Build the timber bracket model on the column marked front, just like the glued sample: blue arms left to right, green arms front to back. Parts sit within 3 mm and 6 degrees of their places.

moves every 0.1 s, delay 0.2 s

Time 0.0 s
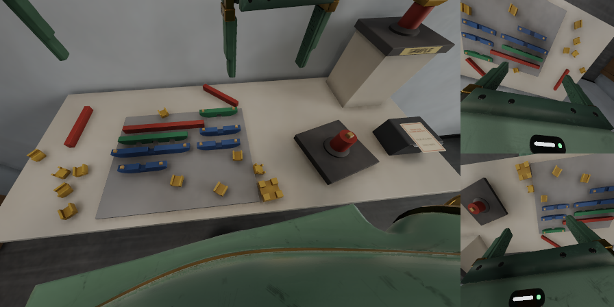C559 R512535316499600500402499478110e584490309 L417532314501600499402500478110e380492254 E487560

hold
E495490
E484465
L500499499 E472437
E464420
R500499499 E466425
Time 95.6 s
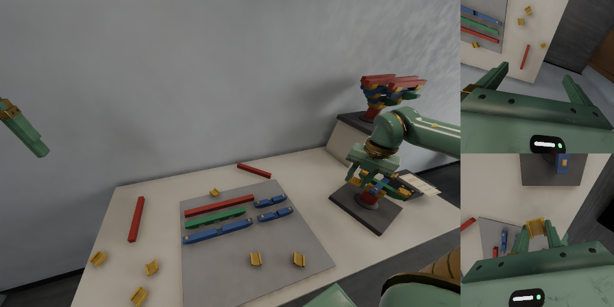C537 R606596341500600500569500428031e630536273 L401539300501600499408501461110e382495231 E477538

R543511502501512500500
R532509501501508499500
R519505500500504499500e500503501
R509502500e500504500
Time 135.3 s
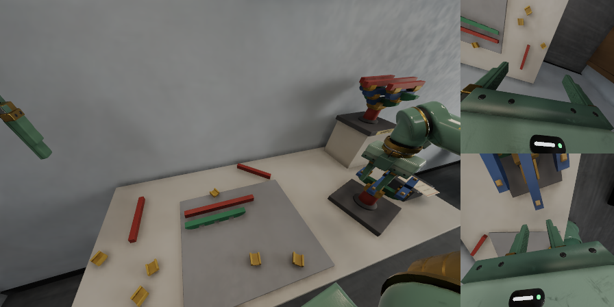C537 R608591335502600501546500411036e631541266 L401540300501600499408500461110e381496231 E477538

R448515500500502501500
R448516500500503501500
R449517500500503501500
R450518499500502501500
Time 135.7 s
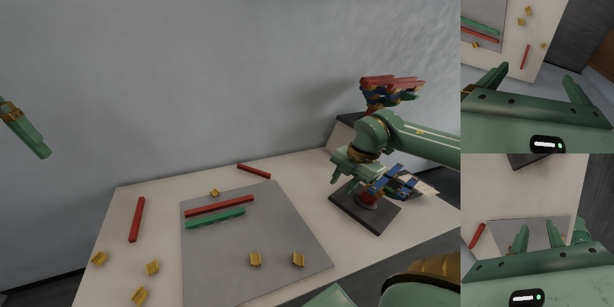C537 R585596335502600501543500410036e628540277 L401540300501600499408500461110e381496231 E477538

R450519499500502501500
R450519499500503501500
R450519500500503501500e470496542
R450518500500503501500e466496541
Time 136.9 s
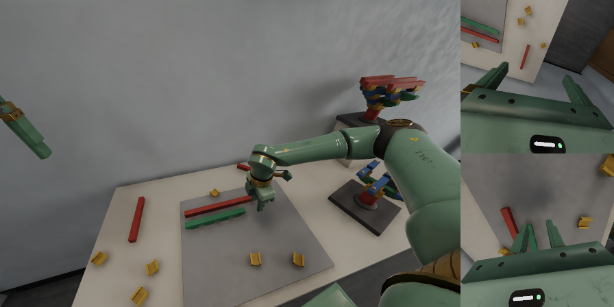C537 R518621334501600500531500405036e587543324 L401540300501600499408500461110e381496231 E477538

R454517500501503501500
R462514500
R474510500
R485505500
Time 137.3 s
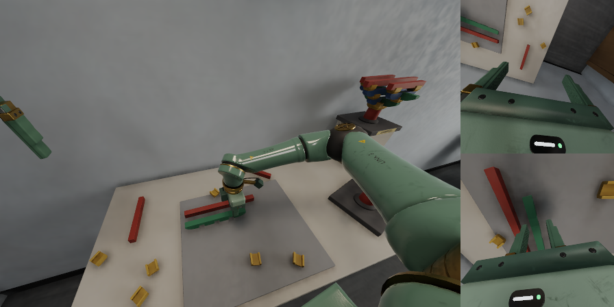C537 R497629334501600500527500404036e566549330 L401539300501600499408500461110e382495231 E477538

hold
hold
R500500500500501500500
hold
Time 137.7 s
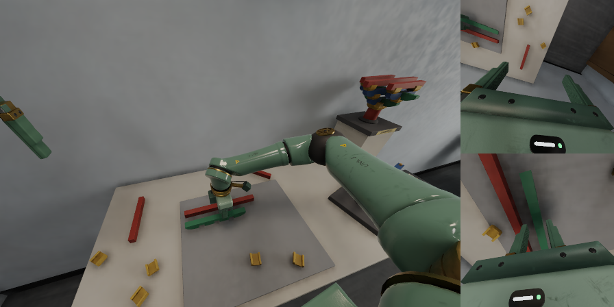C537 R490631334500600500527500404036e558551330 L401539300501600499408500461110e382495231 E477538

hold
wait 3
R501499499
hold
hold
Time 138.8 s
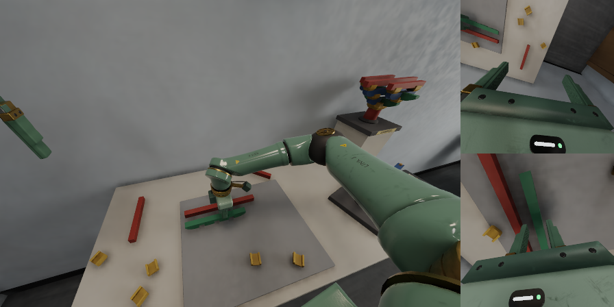C537 R490632334500600500526500403036e559551330 L401539300501600499408500461110e381495231 E477538

R500518500
R500515499
R500509499
R501504500
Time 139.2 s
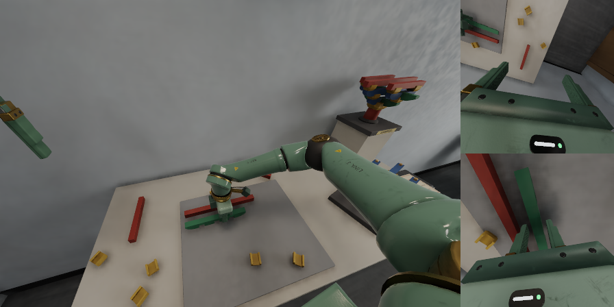C537 R490639333500600500526500404036e557555329 L401539300501600499408500461110e381495231 E477538

hold
hold
R500499500500499500464
hold
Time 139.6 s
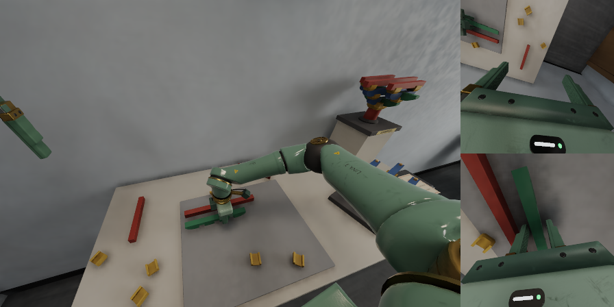C537 R490641333500600500526500403036e557557329 L401539300501600499408500461110e381495231 E477538

R500500499
hold
R500499499
R500494500
R500486500
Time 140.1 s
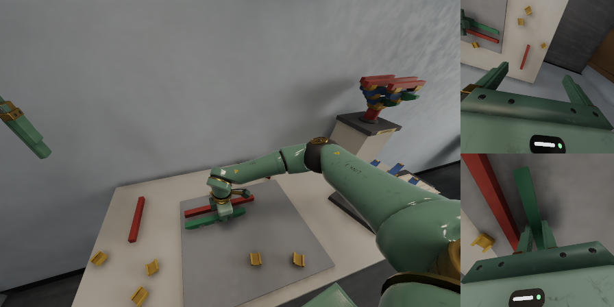C537 R490641333500600500527500404019e557557329 L401539300501600499408500461110e381495231 E477538

R500477500
R500471499
R500475499
R501484499
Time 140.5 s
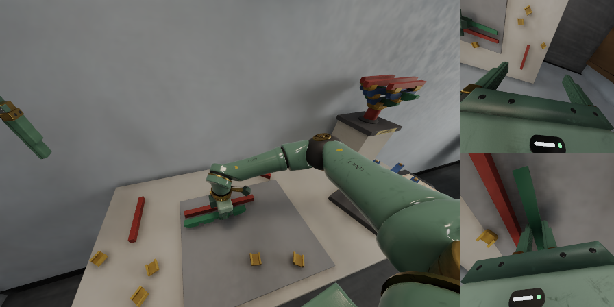C537 R490635333500600500527500404019e558554330 L401539300501600499408500461110e381495231 E477538

R501492500
hold
hold
hold
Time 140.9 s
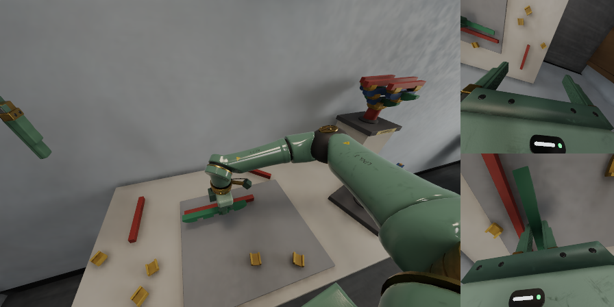C537 R490628333500600500527500404019e559549330 L401539300501600499408500461110e381495231 E477538

R507496500500498501500
R517492502500496501500
R530487504500491500500e528484498
R541483505500486499500
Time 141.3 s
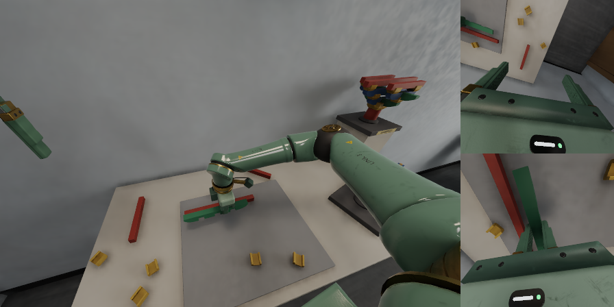C537 R492626334500600500529500404019e561549330 L401540300501600499408501461110e382495231 E477538

R546481506499483500500
R547481506499483500500
R547480507500483499500
R547480507500483499500
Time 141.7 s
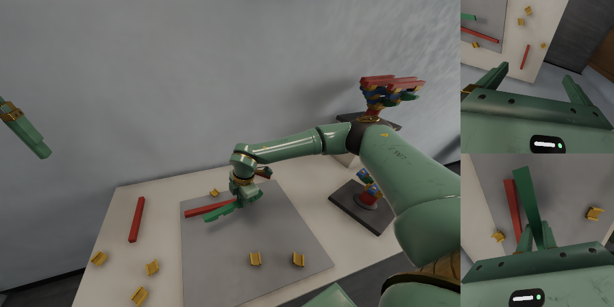C537 R510619337499600500549500413019e577542328 L401540300501600499408501461110e381496231 E477538

R547480506499483499500
R548481506499483499500
R548481507500483500500
R547480507500482500500
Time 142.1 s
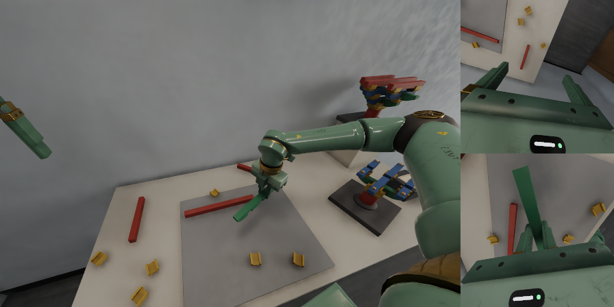C537 R531611340500600500570500429019e595536320 L401540300501600499408501461110e381496231 E477538

R547480507499482499500
R547481507499483499500
R547481508500483499500
R547481508500483500500
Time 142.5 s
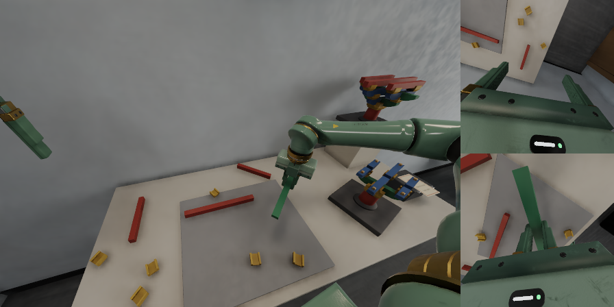C537 R551602344500600500586500450019e611534307 L401540300501600499408501461110e381496231 E477538

R544482507500485500500
R541483506500485499500
R542483507500484499500
R546483508500484499500
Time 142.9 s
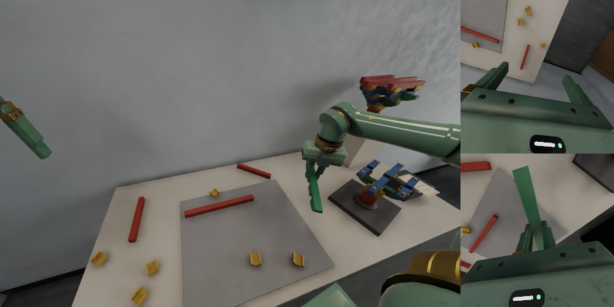C537 R571594347499600500596501472019e620536294 L401540300501600499408501461110e381496231 E477538

R549484508500483499500
R550485508500483499500
R549488509500483500500e503505490
R549492509500483500500e502505493
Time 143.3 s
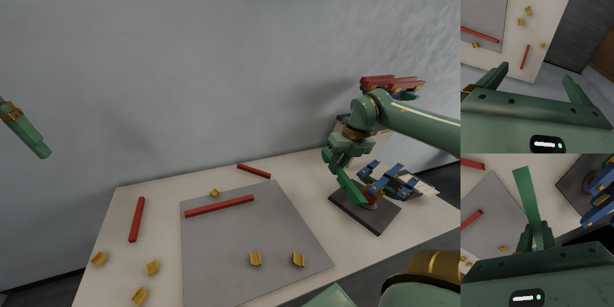C537 R591587350500600501600500498019e625539286 L401540300501600499408501461110e381496231 E477538

R549498508500484499500e501503495
R550504508500484499500e501501497
R551509508501483499500
R550512508501483499500
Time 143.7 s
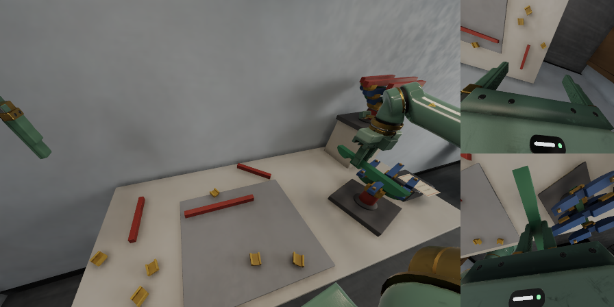C537 R613585354500600500597500523019e626541283 L401540300501600499408500461110e381496231 E477538

R547513508500484499500
R541513507500486499500
R530510505501490499500
R519506503501495499500
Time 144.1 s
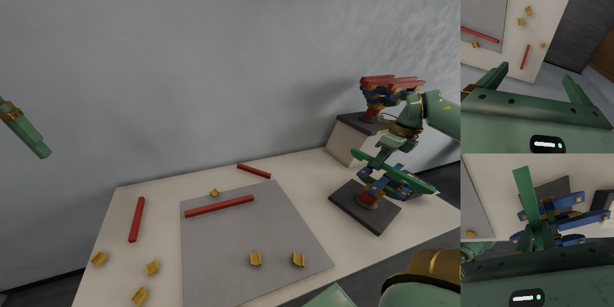C537 R634590358499600500589500546019e626540284 L401539300501600499408500461110e381495231 E477538

R509502502
hold
R500499499500499500500
R500499499
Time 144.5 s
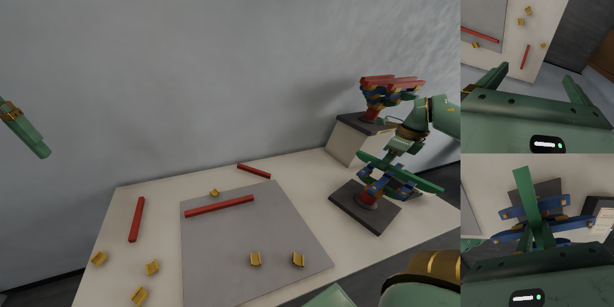C537 R641593359500600501585499552019e624539287 L401539300501600499408500461110e381495231 E477538

R500499499500500500500
R500499500
hold
hold
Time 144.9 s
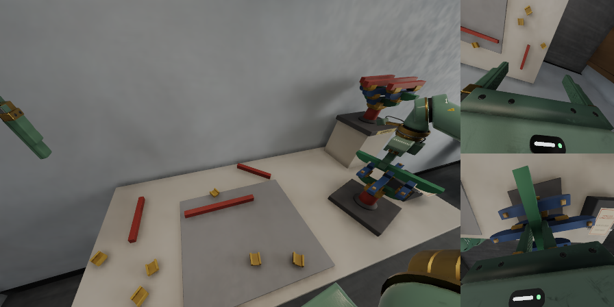C537 R641593359500600501585499553019e624539287 L401539300501600499408500461110e381495231 E477538

hold
R500501499
R500502498
R500503498501500499500
R500504499
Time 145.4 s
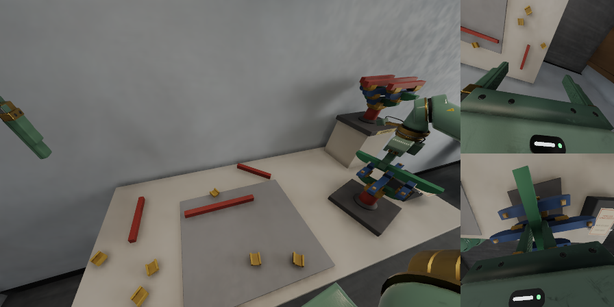C537 R641593359500600501585499553019e624539287 L401540300501600499408500461110e381495231 E477538

R500504500
R500504500
R500505499
R500505499
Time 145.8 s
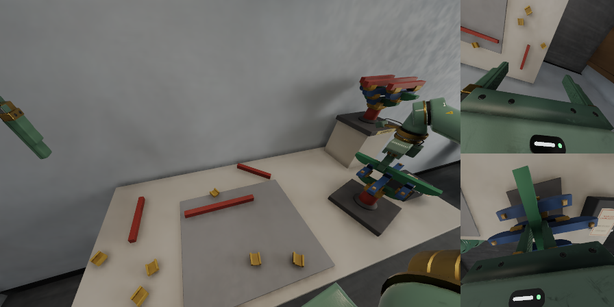C537 R641595359501600502585498553019e625539286 L401539300501600499408500461110e381495231 E477538

R500504499
R500503500
hold
hold
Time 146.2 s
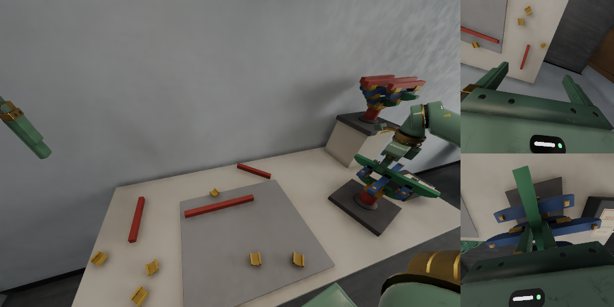C537 R641598359501600502585498553019e625539286 L401539300501600499408500461110e381495231 E477538

hold
hold
hold
hold
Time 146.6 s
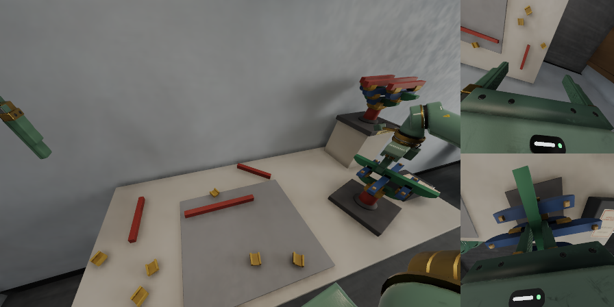C537 R641598359501600502585498553019e625539286 L401540300501600499408500461110e381495231 E477538

hold
R499500499
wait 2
R500501500
R500503500
R500504499
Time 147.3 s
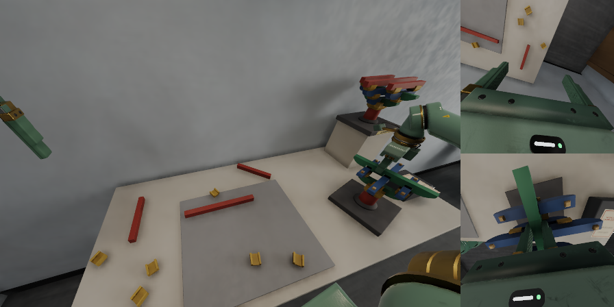C537 R641598359501600502585498553019e625539286 L401540300501600499408500461110e381495231 E477538

R500504499
R500505499
R500505500
R500504500
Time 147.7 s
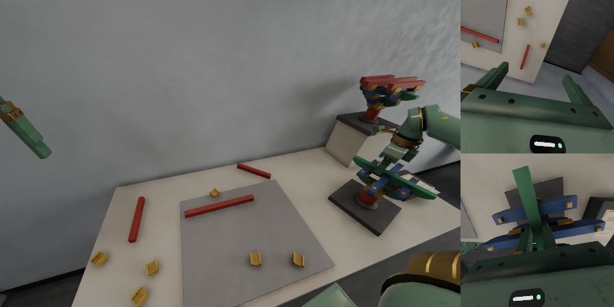C537 R641600358501600502585498553019e625539286 L401540300501600499408500461110e381495231 E477538

R500504500
R500505500
hold
hold
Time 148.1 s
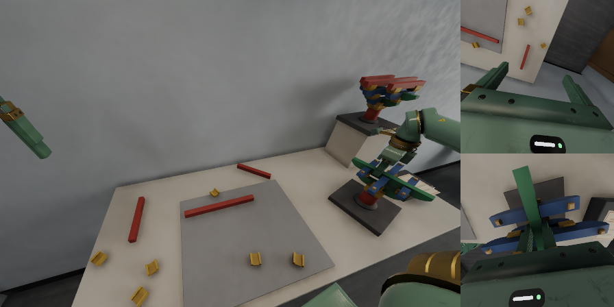C537 R641602359501600502585498553019e625539287 L401540300501600499408500461110e381495231 E477538

R500500499
hold
hold
hold
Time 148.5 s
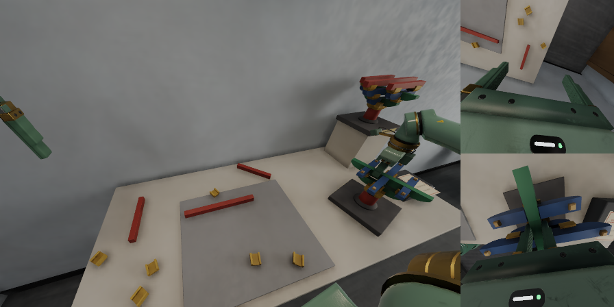C537 R641603359501600502585498553019e625540287 L401540300501600499408500461110e381495231 E477538

R500499500500501500514
R500499500500501500513
hold
hold
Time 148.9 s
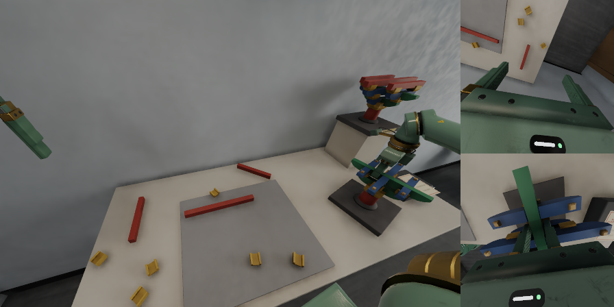C537 R641603359501600502585498552033e625540287 L401540300501600499408500461110e381495231 E477538

hold
R500494499
R500487499
R500481500
R497478499
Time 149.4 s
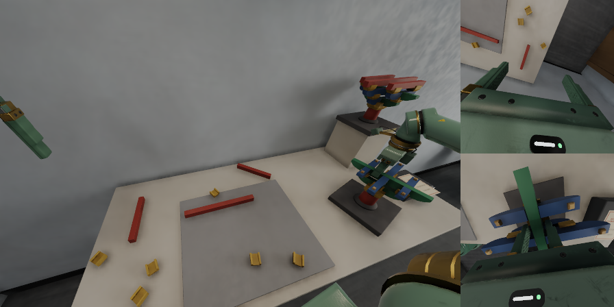C537 R641601358501600502585498552032e625539286 L401540300501600499408500461110e381495231 E477538

R486480495
R472485490499499500516e504505488
R460489486e505508484
R453494484e505508485
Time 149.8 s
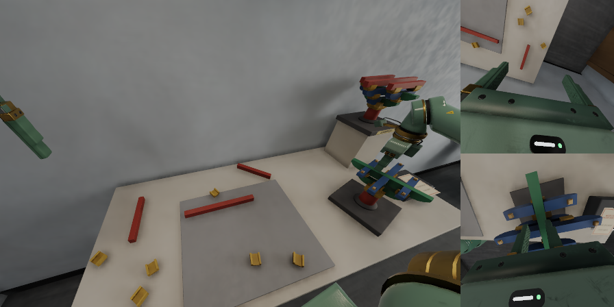C537 R636593357501600502585498552032e626539284 L401540300501600499408500461110e381495231 E477538

R450498483e504506487
R449501483e502506492
R449503483e501505496
R449506482
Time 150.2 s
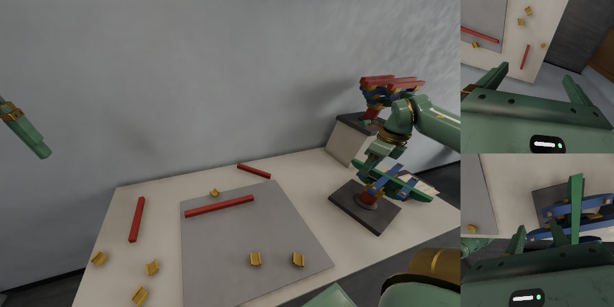C537 R616591351502600502585497553048e628543278 L401540300501600499408500461110e381496231 E477538

R450508482
R450509482499499501500
R450511482
R450511483
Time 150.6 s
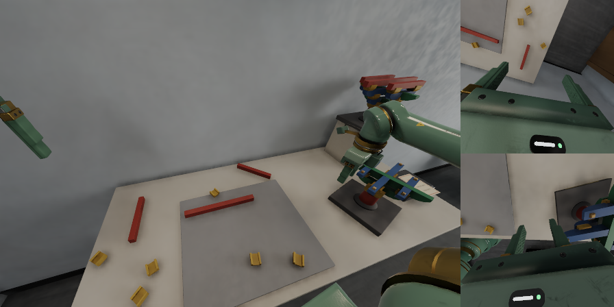C537 R594593343502600502585498553048e628544277 L401539300501600499408500461110e381495231 E477538

R450512483
R450512483
R451511483
R451511483
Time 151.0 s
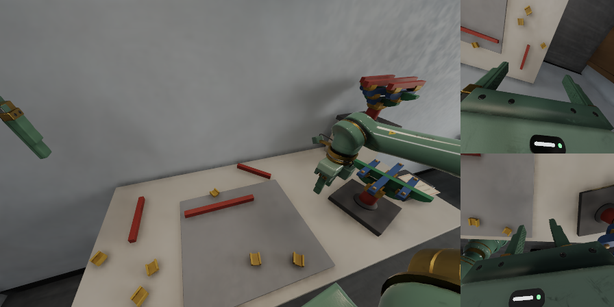C537 R572598336502600501584498554048e626541284 L401539300501600499408500461110e381495231 E477538

R451512482
R451512482e473486538
R451512483
R451511484500499501500
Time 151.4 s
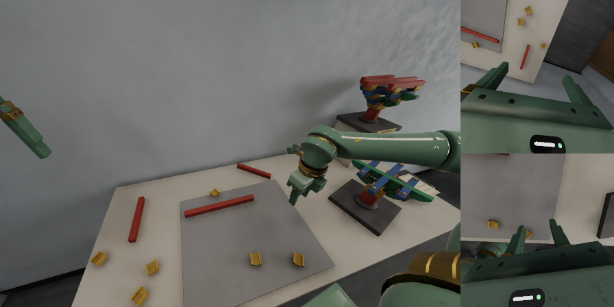C537 R551604328501600501584498554048e618536298 L401539300501600499408500461110e381495231 E477538

R451512483
R451512483
R451512484
R450512484
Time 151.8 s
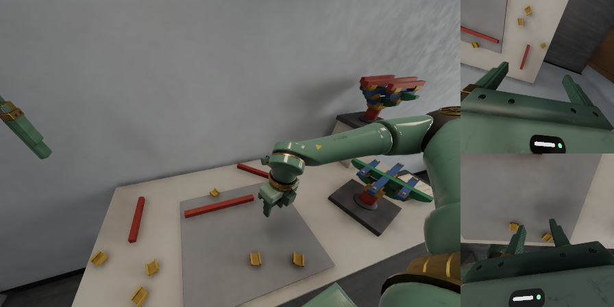C537 R529609321501600501584499555048e601532315 L401540300501600499408500461110e381495231 E477538

R450512483500500500500
R450512483e442510518
R450512484e445510513
R451512484e445512507
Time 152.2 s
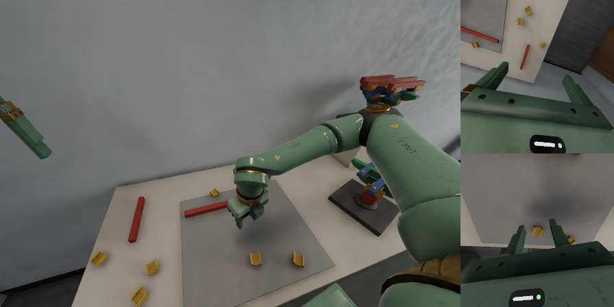C537 R507614314501600501584498555048e578536328 L401540300501600499408500461110e381495231 E477538

R451512483e446513503
R450512483500499501500
R450512483
R450512484
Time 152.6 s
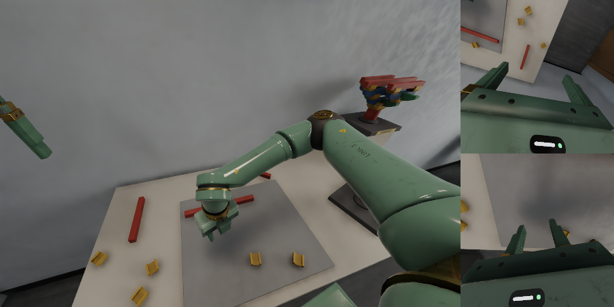C537 R486619307501600501584499555048e553540331 L401540300501600499408500461110e381495231 E477538

R450512483
R450512483
R450513483
R450512484500499501500
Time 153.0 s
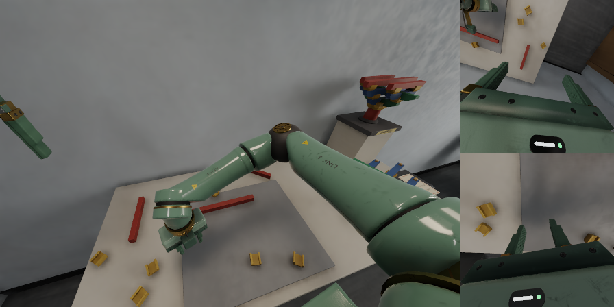C537 R464624299501600500583499555048e530546327 L401540300501600499408500461110e381495231 E477538

R452511484
R458510485
R469507489
R480505493
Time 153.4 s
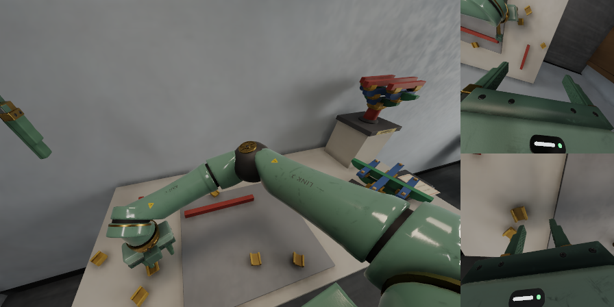C537 R443630292501600500583499556048e511552317 L401540300501600499408500461110e382495231 E477538

R490502497
hold
hold
hold
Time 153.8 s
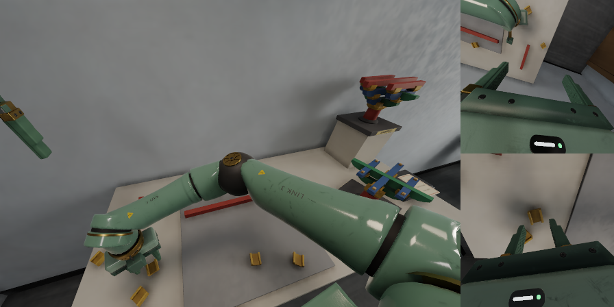C537 R436631290501600500583499556048e502554310 L401540300501600499408500461110e382495231 E477538

hold
R499508500
R498517500
R498524500
R499527500
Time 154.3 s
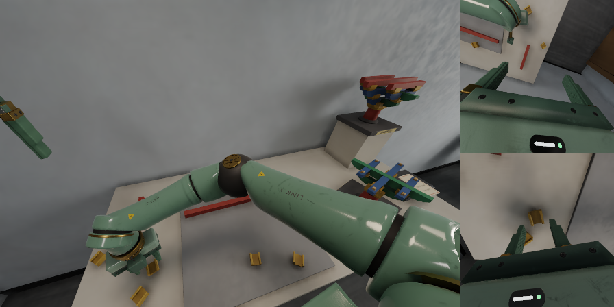C537 R435634290500600500583500556048e502555309 L401540300501600499408500461110e381495231 E477538

R500521500
R500513500
R500506500
hold
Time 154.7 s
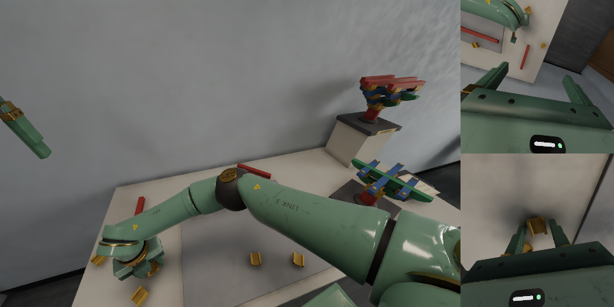C537 R435644290500600500583500556048e501562306 L401540300501600499408500461110e382495231 E477538

hold
R501500499500500500460
R501500499500500500460
R500499500500500500460
R500500500500500500490
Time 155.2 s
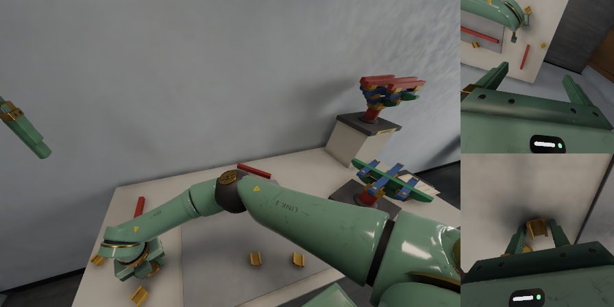C537 R435645290500600500583500556046e501563305 L401540300501600499408500461110e382495231 E477538

R500496500500500500490
R500489499500500500490
R500479500
R501470500
